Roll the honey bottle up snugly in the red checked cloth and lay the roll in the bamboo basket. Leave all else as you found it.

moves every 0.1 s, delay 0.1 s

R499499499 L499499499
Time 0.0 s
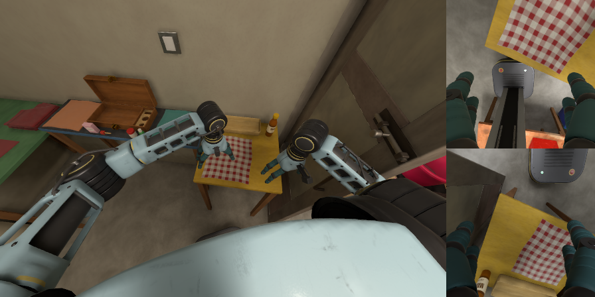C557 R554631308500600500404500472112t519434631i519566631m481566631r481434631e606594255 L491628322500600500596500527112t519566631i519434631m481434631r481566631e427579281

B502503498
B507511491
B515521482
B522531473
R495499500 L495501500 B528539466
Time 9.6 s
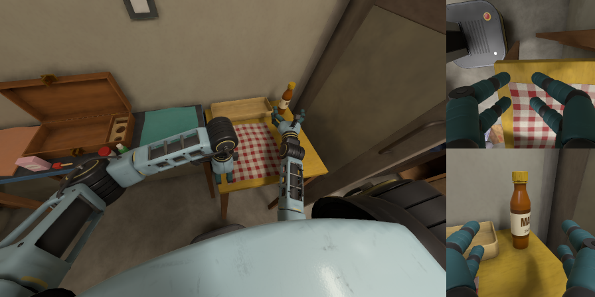C557 R572620375519505598598500481101t519441631i519559631m481559631r481441631e545618246 L498626305500600500485500599025t519521631i519480631m481480631r481520631e427582280

R501502510t500504500i500496500m500496500r500504500
R503503520t500504500
R504504527t500504500i500496500m500496500r500504500 L500500500
R505504531t500504500i500496500m500496500r500504500
R506504531t500504500i500496500r500504500
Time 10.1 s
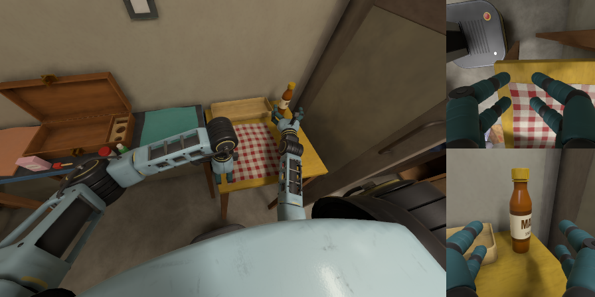C557 R573622381519505598598500481093t519446631i519555632m481555632r481445632e546618252 L498626305500600500485500599025t519521631i519480631m481480631r481520631e427582280

R506502530t500504500i500496500m500496500r500504500
R505502528t500504500i500496500m500496500r500504500
R504501526t500504500i500496500r500504500
R504501523t500504500i500496500m500496500r500504500
R503500518t500504500i500496500m500496500r500504500
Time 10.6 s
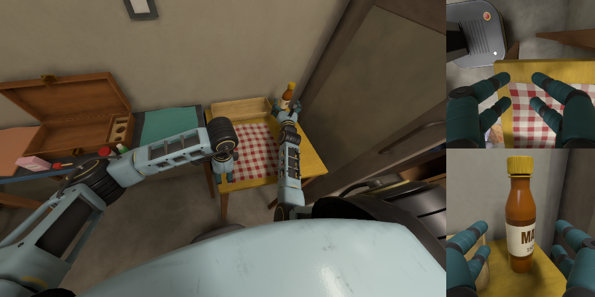C557 R575623393519505598598500481081t519452631i519549631m481550631r481451631e549618264 L498626305500600500485500599025t519521631i519480631m481480631r481520631e427582280

R502500513t500504500i500496500m500496500r500504500
R501499507t500504500i500496500m500496500r500504500
R500499503t500504500i500496500m500496500r500504500
Rt500504500i500496500m500496500r500504500
Rt500504500i500496500m500496500r500504500
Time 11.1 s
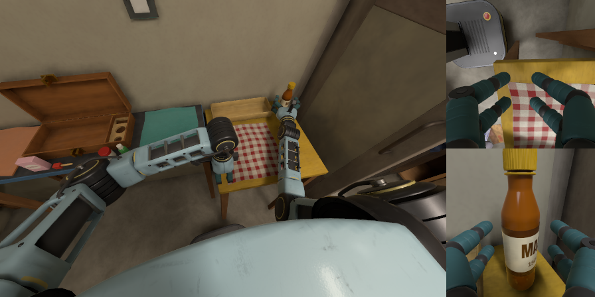C557 R576624399519505598598500481070t519458631i519544631m481545631r481456631e551616270 L498626305500600500485500599025t519521631i519480631m481480631r481520631e427582279

Rt500504500i500496500m500496500r500504500
Rt500505500i500496500m500496500r500504500
R499499499t500505500i500496500m500496500r500504500
Rt500505500i500496500m500496500r500504500
Rt500505500i500495500m500495500r500505500
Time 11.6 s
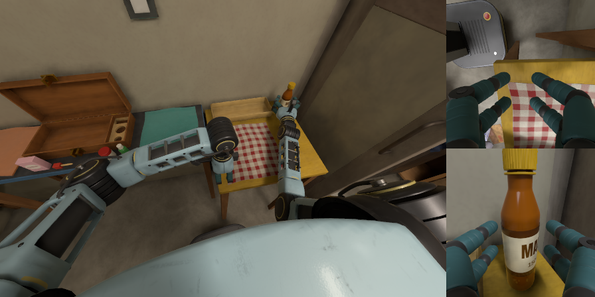C557 R576624399519505598598500481058t519465631i519539631m481539631r481461631e551616270 L498626305500600500485500599025t519521631i519480631m481480631r481520631e427582280

Rt500505500i500495500m500495500r500505500
Rt500505500i500495500m500495500r500505500
Rt500506500i500495500m500495500r500505500
Rt500506500i500495500m500495500r500505500
Rt500500499i500494500m500495500r500506500
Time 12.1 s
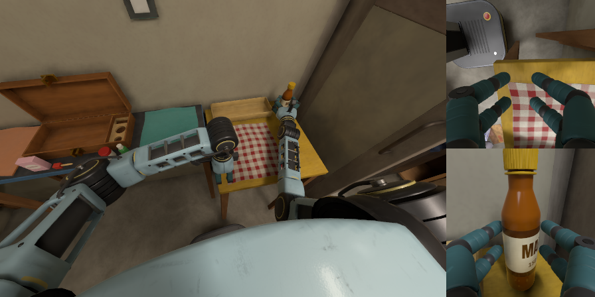C557 R576624399519505598598500481044t519472631i519532631m481533631r481468631e551616270 L498626305500600500485500599025t519521631i519480631m481480631r481520631e427582280

Ri500499500m500494500r500506500
Rm500499500r500506500
Rt500505499i500493498m500494498r500506498
Rt500514497i500480494m500481494r500519494
Rt500520494i500469489m500469489r500530488
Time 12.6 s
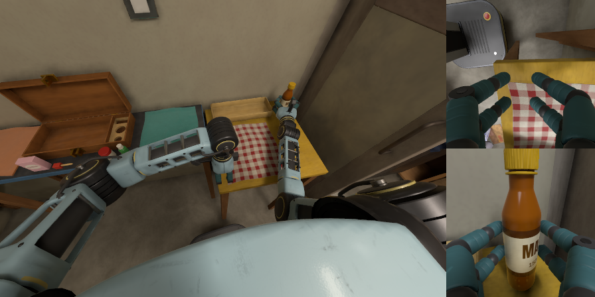C557 R576624399519505598598500481038t519474631i519528631m481528631r481473631e551616270 L498626305500600500485500599025t519521631i519480631m481480631r481520631e427582279

Rt500522493i500467487m500467487r500533486
R499496495
R497491489499499499500
R495485480497495496500
R492481472493491491500
R488480466488486487500
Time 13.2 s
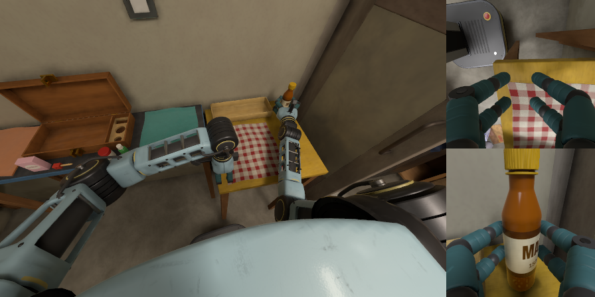C557 R575621395516507598599497484036t519475630i519527631m481528631r481474631e552618264 L498626305500600500485500599025t519521631i519480631m481480631r481520631e427582279

R485482465485482483500
R482486465483479481500
R480490466482477480500
R479493466481477480500
R478495466481477480500
